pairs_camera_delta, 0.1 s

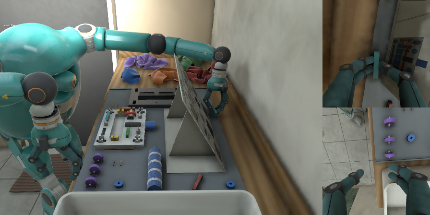R -262 165 677, -1 88 48, 100 1 0, 56, tips 0 -37 146, 12 36 146, -12 36 147. L 231 7 1152, -7 94 33, -99 -2 -17, 7, tips 0 12 145, 12 -12 146, -12 -12 146. Base. Camera 606, 0 -87 -49

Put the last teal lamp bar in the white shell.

R: grip=+1 thumb thumb_x=+0 thumb_y=-1 thumb_z=+0 index index_x=+0 index_y=+0 index_z=+0 middle middle_x=+0 middle_y=+0 middle_z=+0 | L: position x=+0 y=-22 z=-10 grip=-7 thumb thumb_x=+0 thumb_y=-12 thumb_z=-6 index index_x=+0 index_y=+10 index_z=-4 middle middle_x=+0 middle_y=+9 middle_z=-4 | base forward=+0 left=+0 turn_left=+0.0
